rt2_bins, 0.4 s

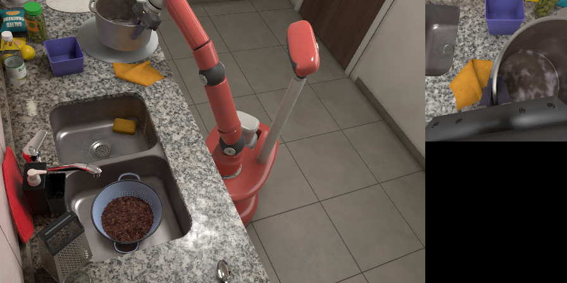R 100 -484 1025, 35 -36 -87, -51 -85 15, 8. Camera 1219 127 2029, -62 -11 -78, -38 91 17

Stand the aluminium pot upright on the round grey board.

0 115 116 120 126 135 127 255
